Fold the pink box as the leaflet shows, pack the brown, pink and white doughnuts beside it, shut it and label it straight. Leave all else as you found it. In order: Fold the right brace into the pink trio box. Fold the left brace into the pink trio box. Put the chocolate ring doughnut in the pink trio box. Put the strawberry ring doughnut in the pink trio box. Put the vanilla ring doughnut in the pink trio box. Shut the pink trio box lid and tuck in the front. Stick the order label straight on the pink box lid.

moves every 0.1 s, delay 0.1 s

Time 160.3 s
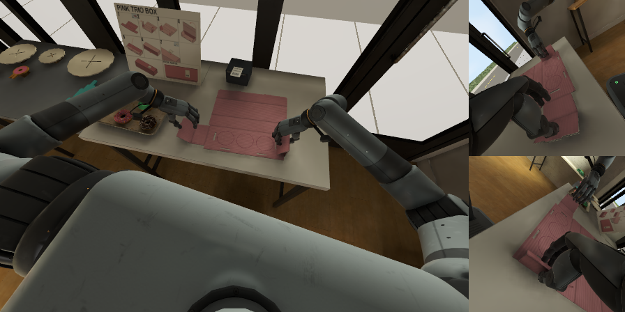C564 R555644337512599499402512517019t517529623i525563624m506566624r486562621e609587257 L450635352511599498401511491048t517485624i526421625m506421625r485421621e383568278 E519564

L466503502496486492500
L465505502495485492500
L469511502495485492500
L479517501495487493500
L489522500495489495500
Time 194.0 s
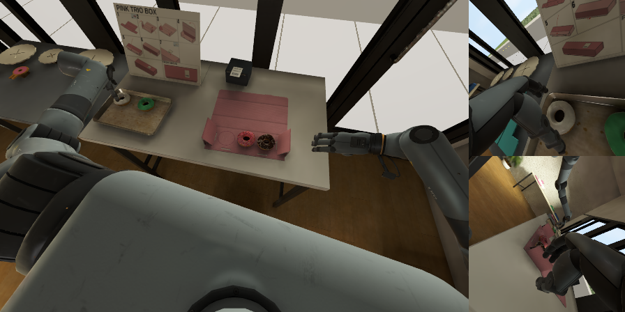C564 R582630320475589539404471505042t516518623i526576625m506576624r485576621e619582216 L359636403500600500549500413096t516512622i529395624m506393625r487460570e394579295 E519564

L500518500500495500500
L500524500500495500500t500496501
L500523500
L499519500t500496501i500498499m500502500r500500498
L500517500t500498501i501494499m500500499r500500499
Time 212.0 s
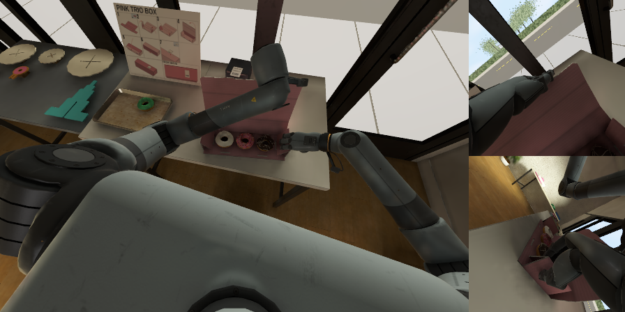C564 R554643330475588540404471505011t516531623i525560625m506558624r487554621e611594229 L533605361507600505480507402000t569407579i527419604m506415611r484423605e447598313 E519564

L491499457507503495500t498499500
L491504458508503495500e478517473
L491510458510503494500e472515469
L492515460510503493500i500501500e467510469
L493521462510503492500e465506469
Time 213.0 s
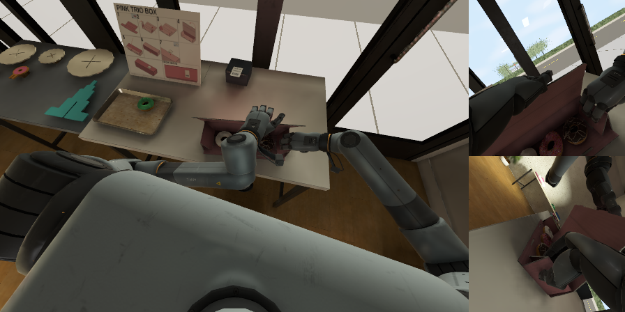C564 R554643330475588540404471505011t516531623i525560625m506558624r487554621e611594229 L526612328527591531478537410000t567405579i527419605m506415611r484421605e422608289 E519564

Rt503523492i499487495m500494497r500497499
Rt501506499i500497499m500499500r500499500
Rt500499500i500501500m500501500r500501500
Rt500499500i500501500m500502500r500502500
Rt500499500i500502500m500502500r500502500 L500501500
Rt500498500i500502500m500503500r500503500
Rt500497499i500504499m500505500r499508500
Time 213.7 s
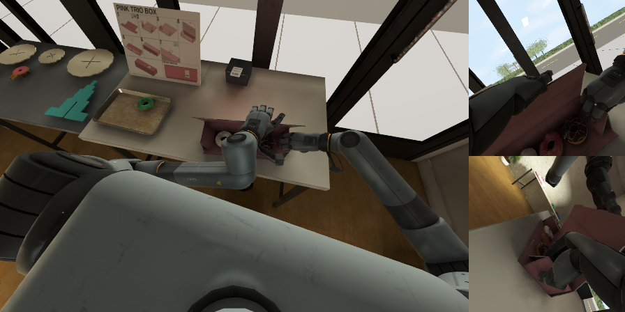C564 R554643330476589539404471505016t516529624i525562625m506560624r487556621e611594229 L526612328527591530478537410000t567405579i527419605m506415611r484421606e423608289 E519564

Rt501498499m500505500r499510500 L500501500
Rt501500500i500503500r499507500
Ri500500501
R500498499t500496501i500505501m500506501r500505500
R500493496t500490500i501510500m500511500r499511500
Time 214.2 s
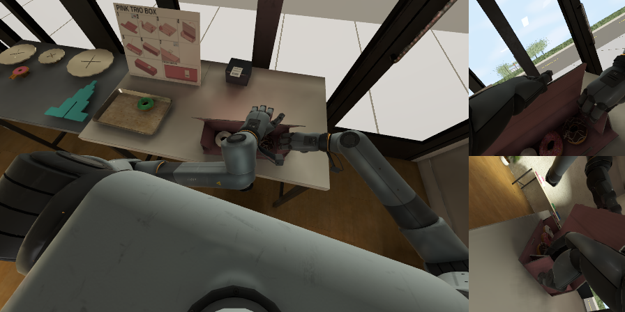C564 R555644330476589539404472506023t517527623i525567625m506566624r486566621e611594229 L526612328527591530478537410000t567405579i527419605m506415611r484421606e422608289 E519564

R502488491t500485500i501515500m500515500r499515500e507491492 Li500501501
R506484481t500483500i502517500m500517500r499516500e511486482
R512481475499502500500t500482500i502517500m500517500r499516500
R521479478495507499500t500484500i501515500m500515500r499515500 Li500501500
R529478485492512499500
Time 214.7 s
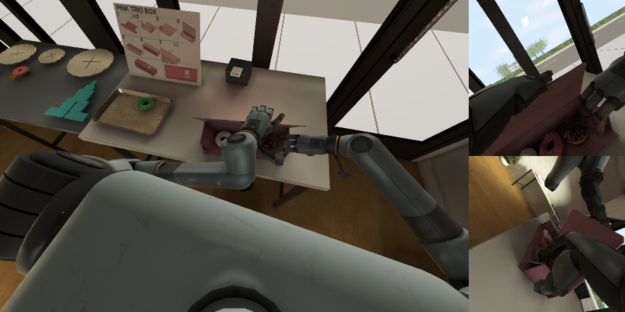C564 R557637323477589539404472507064t517507624i527587625m506587625r484587621e615588221 L526612328527592530478536410000t567405579i527419605m506415611r484421606e422608289 E519564

R531479494491514498500
R528482501490515498500 L500503498501500500500r500500499
R521485509490516498500 L500511491502497501500i500500499
R513488515490515498500 L500518484503494501500
R507491519490515498500 L500521480504493501500t500499500
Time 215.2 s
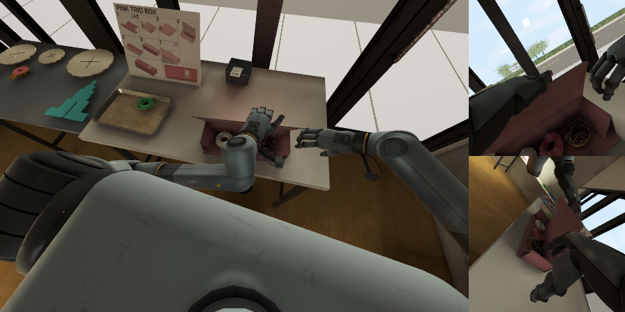C564 R572627320489595528409479536083t516497624i528597625m506596624r483596621e621577215 L526614327526591532479538410000t567405579i527419605m506415611r484421605e422609288 E519564

R503493523490516497500 L500522480504494502500
R500493525490516497500 L500523483504497502500
R498493524490515498500 L499523487503499503500r500502501e499501494
R497494523490515498500 L499523488502500503500e498501496
R494496522491516497500 L499524490502500503500t500501500r500503501e498501496
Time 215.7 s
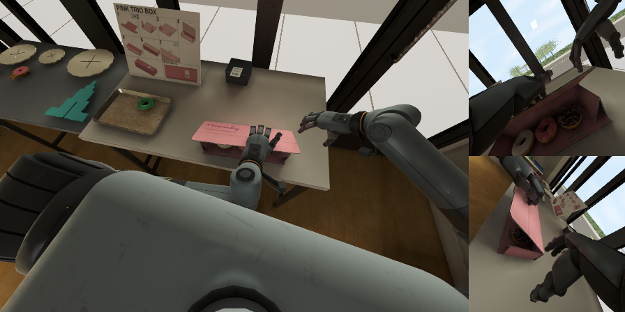C564 R574623331499599511423492563083t516497624i528597625m506596624r483596621e622577228 L526625318520589541484544411000t567404579i527419604m506415611r484420605e424612282 E519564

R491498519491516497500 L499524492502500502500e499501495
R487499517490515498500 L499523493502500502500e499501496
R484500515490515498500 L499522494501500502500e500501496
R481501514491515497500 L499519495501500501500r500502499e500501497
R478503511491515497500 L500511498e500500498
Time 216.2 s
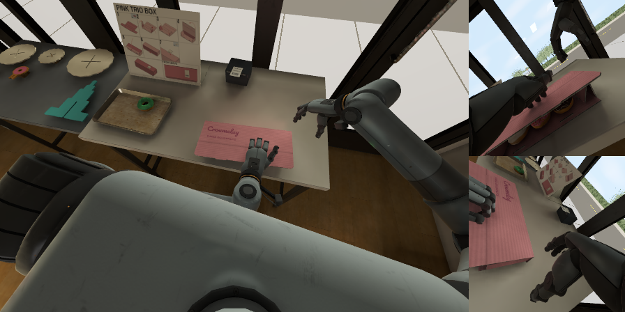C564 R569622341505600492445510583083t516497624i528597625m506596624r483596621e617580245 L525637313516588544482547413000t567405579i527419604m506415611r484421606e423612280 E519564

R475504509490515498500 L500504499e501500499
R474504509490516498500 Lm500502500r500499500
R473505509490516498500
R472505509491515497500 Lm500503499
R472505508491515497500 Lr500499500
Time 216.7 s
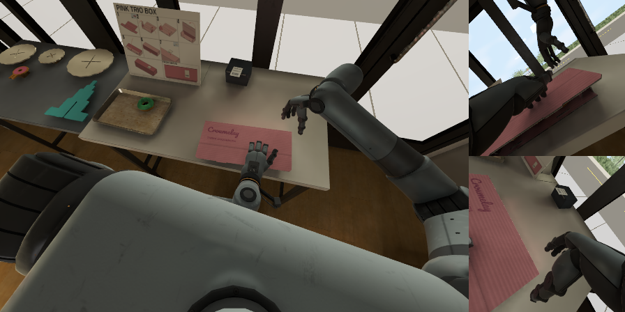C564 R556624346504596472471528592083t516497624i528597625m506596624r483596621e608583261 L525640313516588545482547414000t567405579i527419604m506414611r484422605e423612279 E519564

R473505508490515498500
R473506508490515498500 Lm500503500
R474508507490515497500
R475510505492514498500
R474514503495509499500
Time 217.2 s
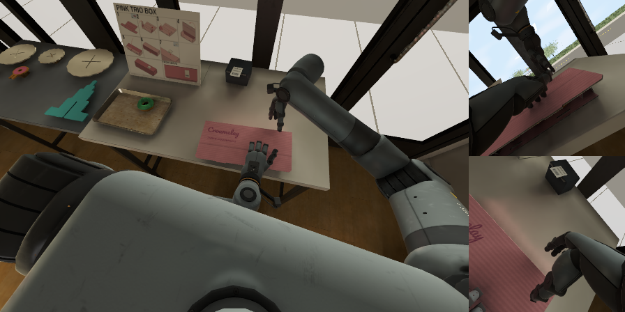C564 R542627350499589454499546589083t516497624i528597625m506596624r483596621e594583276 L525640313516588545482547414000t567405579i527419604m506415610r484421605e423612279 E519564

R475517500498504499500
R475521498
R478521497
R487512498
R496503499
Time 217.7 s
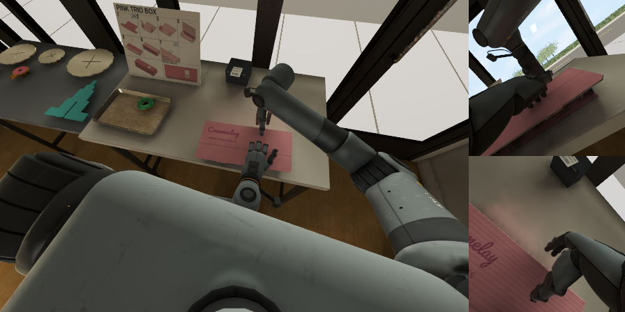C564 R528636350496587450508550586083t516497624i528597625m506596624r483596621e584586280 L525640313516588545482547414000t567405579i527419604m506415611r484421605e423612279 E519564

hold
hold
R505503489501505500500
R508505480502509500500 L500499500m500502501
R506506482507507499500 L500491500
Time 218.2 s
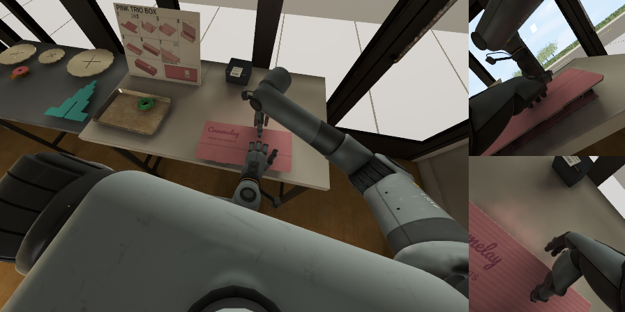C564 R528638348495587451510549587083t517497624i528597625m506596624r483596621e585588278 L525640313516588545482547414000t567405579i527419604m506416611r484421605e423612279 E519564

R502504491511503498500 L501481500501501501500
R500503500508500499500 L506476504506507502500m500500499
R500503508 L511475508511514502500m500498499
R502504512t501502500 L512477510510519502500e488483530
R502502512t501505501 L511478510506521502500e483478531
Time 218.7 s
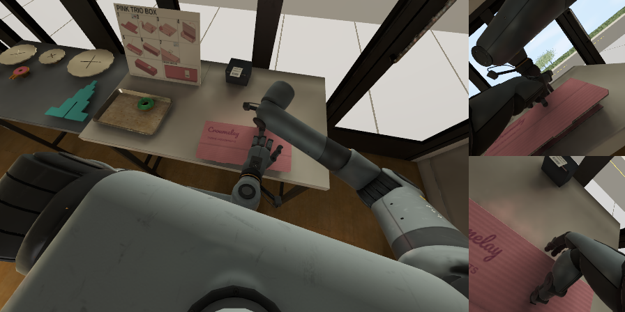C564 R529639345493592462516539591088t516492623i528597625m506596624r483596621e589592273 L527630315519584550473554420000t567405579i527419604m506417611r484421605e422611284 E519564

R502501508t501508501 L509481510500522502500e479473529
Rt501509501 L507483509496522502500e478470527
Rt501509501 L505488506496517501500
R500502501t501509502 L503494503498509500500
hold
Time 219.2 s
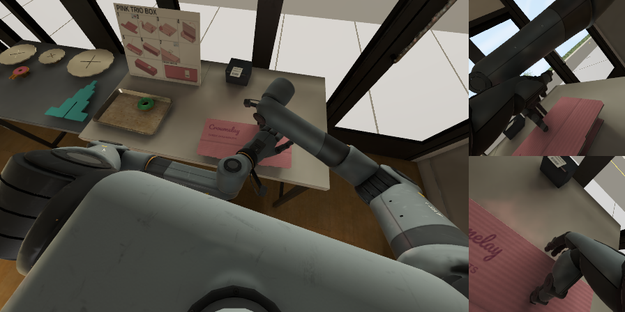C564 R530639348493592462516539591085t516495623i528597625m506596624r483596621e588591274 L532621319533585541444553437000t567405579i527419604m506415611r484421605e413597298 E519564

Rt501508502
Rt501509502 L500500500
hold
Rt502509501
Rt502510501 Lt507509506i500497506m500499501
Lt511537524i501489516m500496504r500496505
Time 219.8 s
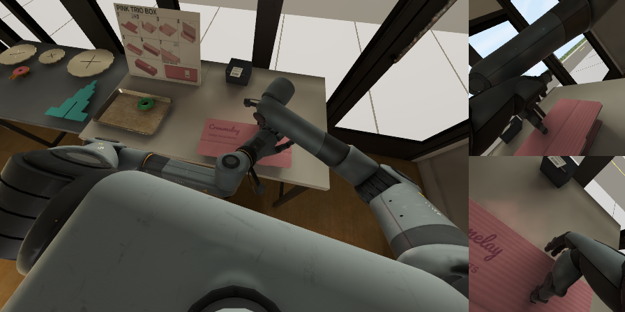C564 R530639348493592462516539591085t516495623i528597625m506596624r483596621e588591274 L533621319535585540442553438000t567406579i527419605m506415611r484421605e412597299 E519564

Lt495568540i501480518m500486511r499487512
Lt457587537i502479510m500484511r498479514
Lt447572520i501491504m500485508r499482509
Rt502509502 Lt459541504r499486503
Lt481520497i500499500m500495502
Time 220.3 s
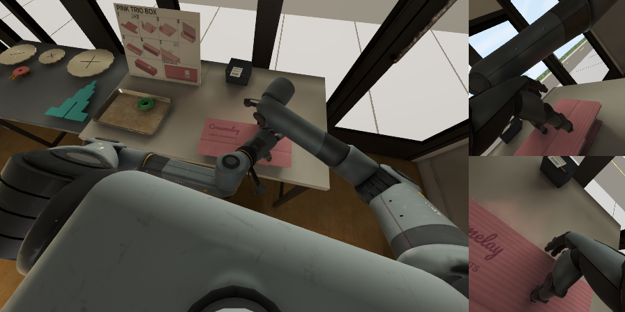C564 R530639348493592462516539591084t517497623i528597625m506596624r483596621e588591274 L533621319535585540442553438089t533501625i529395624m506396624r482398621e412597299 E519564

Lt489508498
Lm500499500
L500501501499500500500
R499505501 L503505503498503501500t498500500
R499507502499501500500t502509501 L506510505496506503500
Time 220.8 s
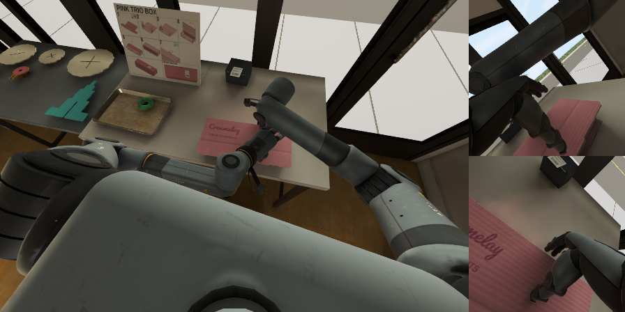C564 R530639348493592462516539591083t517497624i528597625m506596624r483596621e588590275 L533621319535585539442552438096t518513622i529394623m506393625r482393621e412597299 E519564

R499505503493501501500t502510501 L508512507495508504500
R499502502487500502500 L507512507495508503500
R498500497488500502500e494493510 L504511505498505500500
R498498491492500501500 L500510502501501498500
R499498491496500500500t502502500 L499510500502500497500
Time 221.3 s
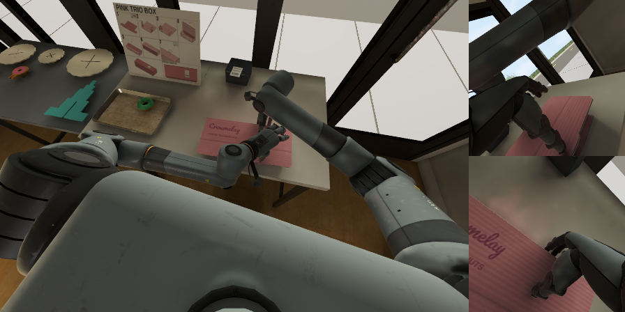C564 R529639347490584447516554583076t517504624i528597625m506596624r483596621e584588278 L536627321536588530433547442096t517513622i529394623m506393625r482393621e413594302 E519564

R499499494497500500500t501499500 L499511500502500498500
R499500498498500501500t500497500 L499514502502500498500
R500500501498500501500t499495500 L500517505502500498500
Rt499495499 L500517507t501500500e500502497
Rt499495499 L500516508
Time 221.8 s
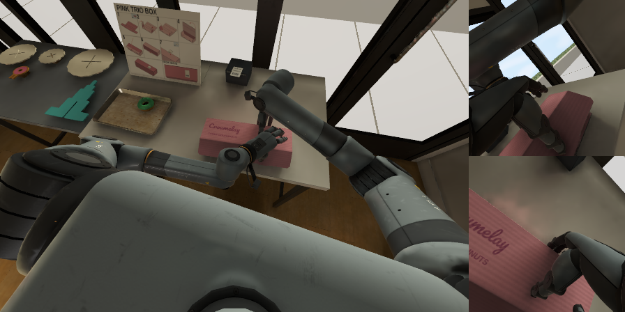C564 R529639345489582443515558580079t518501624i528597625m506596624r483596621e584588279 L536631322538587532434550443096t516513622i529394623m506393625r482393621e412595300 E519564

L500512506
Rt499498500
hold
Lt499498501
Lt498497501
hold
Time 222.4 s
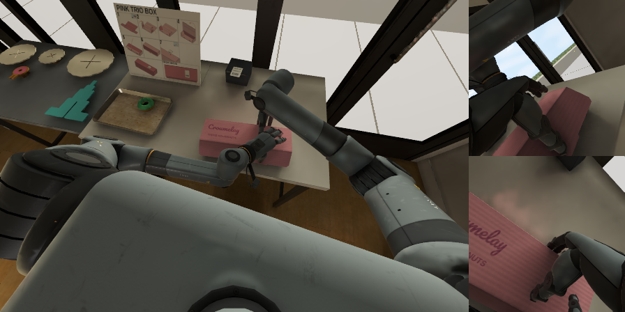C564 R529639345490582443515558580084t517497624i528597625m506597624r483596621e584588279 L536634323538587532435550443096t518514622i529394623m506393625r482393621e412596300 E519564

L500503502
R500500500 L500505506502500499500t498497501
R500500499 L501508510502500498500
R500501497 L502508512502500498500t497497501
R499501496i500498500 L502506514t497496501
R499501495m500498501 L502504516
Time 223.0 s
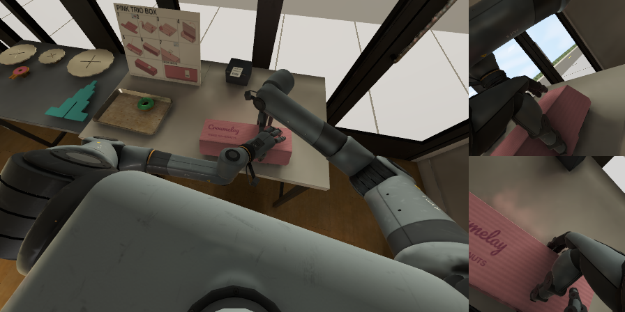C564 R529639344489582443515558580085t517497624i528598625m506598624r483597621e585588279 L537636325540586533435552444096t518515621i529394623m506393625r482393621e413596299 E519564

R499502494500500500500i500497500m500497501 L502503516t496494502
R499503493505500499500m500496501r500498500 L501506511502500499500t495492502
R499505492511500497500i500496501m500495501 L500509504503500498500t494490503
R499506491515500497500i500495501r500497500 L498510500504500497500t494489503e499505492
R499507491515500497500m500495501 L498509499505500497500t495489503
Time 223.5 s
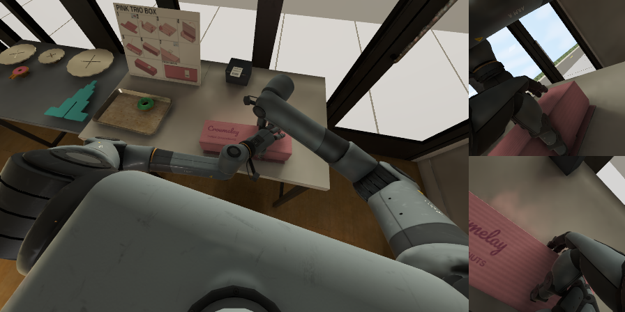C564 R529639343491587452516549586085t517497624i528598624m506599625r483598621e587590275 L537639330541585534436553444096t518517620i529394623m506393625r482393621e413597299 E519564

R499509492513500498500t500505501m500498500 L498507500t495490503
R499512492511500498500t500508502i500496501 L499506501r500500501
Rr500498500
R500516493504499499500t501509501 Lr500501501
Rt502508501 Lt498494501
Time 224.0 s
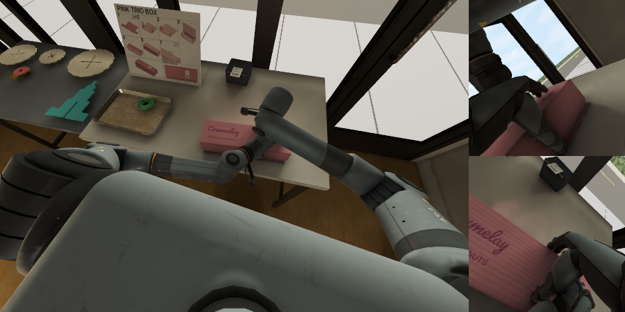C564 R528638343494595469518531593083t515496624i528595625m506597625r483595621e591592271 L537641328542583537437556446096t515511622i529394623m506393625r482392621e413599297 E519564

R501517493r500498500 Lt498495501
R501517493503500499500 L499502503r500501500
R501516496502500499500 L494497496498500500500t499496501
R502515498500500500500 L490491486497500502500r500501500
R502514500499500500500i500497500r500498501 L492491473494500505500t501500500e492495499
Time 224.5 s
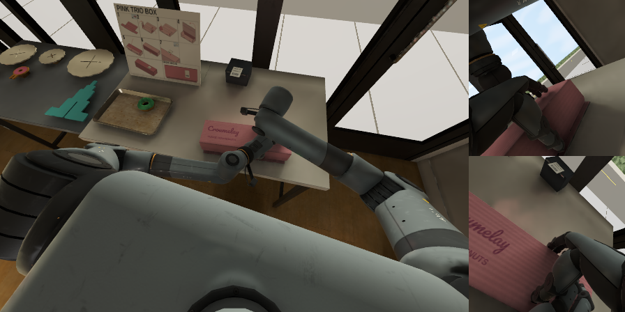C564 R528638343494595468517532593084t515495623i528595625m506597625r483594621e591592271 L536640327541583537437555446096t515509623i529394623m506393625r482393621e412598296 E519564

R502511501498500500500 L496496466492500507500t502504499e499499501
R503507503497500501500 L499504477493500507500t502505499
R503503505494500501500m500499500 L501511493495500506500r500499500
R503498508493501501500t501510502i500499500r500500499 L502514501495500505500
R504491509493500501500t501510501i500499500 L501516502495500505500
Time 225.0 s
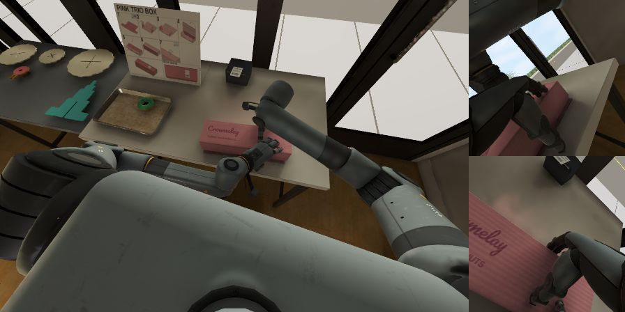C564 R529639344493591458516542589084t516494623i528593625m506597625r483593621e588591274 L533640315532590528432543441096t516512622i529393623m506391624r482393621e412598297 E519564

R512476508495500501500t500508501i500498500m500499500r500499500 L501516502496500505500i500503501m500505502
R521462508t500506500i500497500m500498499r500498500 L500513502497500504500m500507503r500502500
R526456508t500506500i500496500m500497500 L500500504498500502500i499506502m500509503
R524456508t500499499i500498500m500496500r500495500e514481505 L500485506500500500500i499507503m500510503r500503501
R515472505t500503499i499494499m500492500r501490500 L500472508501500499500i499506502m500509502
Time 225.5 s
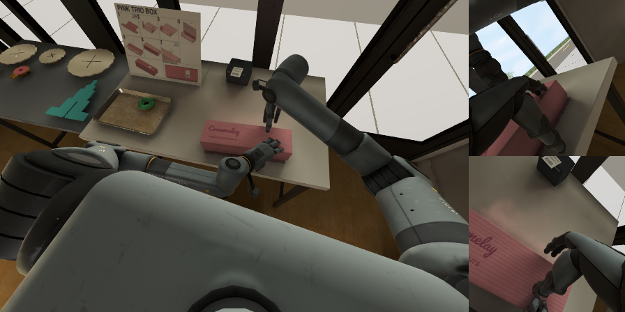C564 R536624348491587452516549586068t517508625i527589625m506594624r483591621e591585278 L534640316531591527431541440096t517513622i529391622m506389624r482392621e412598297 E519564

R504489502t500508500i499490500m500488500r501488500 L500463507501500498500i500501500m500502500e498487513
Rt500510500i499489500m500488500r501488500 L500463506501500498500i500498499m500498499e499486514
Rt500510500i499488500m500488500r501489500 L501466507m500496499r500499500
Rt500509500i500495500m500489500r500495500 L501480505501500500500
R501501500t500502500i499494500m500495500r500496500
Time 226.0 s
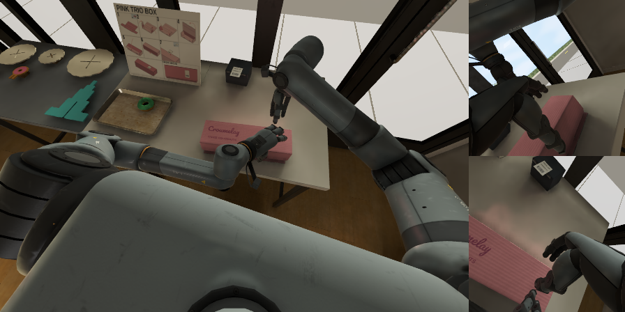C564 R540617349491587452516549586044t517517624i526576625m506579625r485575621e593581279 L534623319534589529433545441096t517512622i529395623m506394625r482393621e411592302 E519564

Rt500503500i500497500m500496500
Rt500508498i499493499m500497499
R500499500t500502500i500499500m500498500 L500500500
R500498500499499500500 L500499500
R500498500
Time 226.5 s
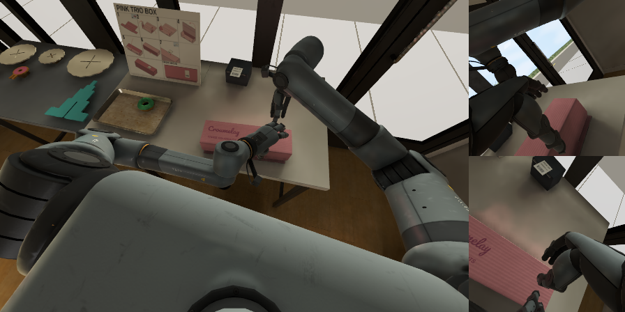C564 R540617349491587452516549586028t517525623i525568625m506571624r485571621e593581279 L534621320534589529432545442096t517513622i529394623m506393624r482393621e411592303 E519564

Ri500501500
hold
hold
hold
R501500499500499501500 L499500501501500498500i500501501m500501500r500501500
R505501497502493500500 L492500507504500492500t500495502i499511502m500506500r501507500
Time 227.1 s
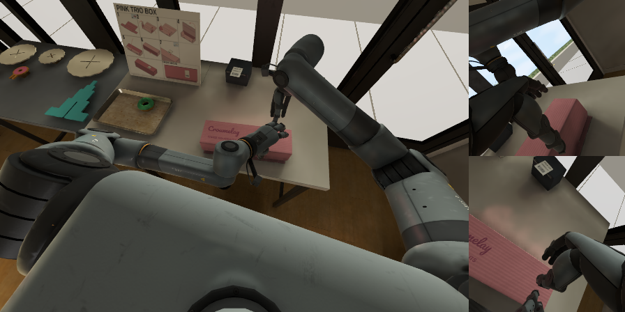C564 R540616348492587451515550585032t517522624i526570625m506571625r485571621e592581279 L534621320534589530433545442096t517513622i529394623m506393624r482393621e411592303 E519564

R510501496504487499500 L485499513507499486500t500489501i498517501m500512500r501512500
R511501495505483499500 L482499514508500483500t500488501m500512500r501511500
R512501495505482499500 L481499515508500482500t500489500i499510499m500512500r501511500e476496470
R512502495504483499500 L480500517507499483500i499510500m500512500r501511500e481495475
R513502495504483499500 L477500521506498485500t500497499i499513500m500512500r501511500
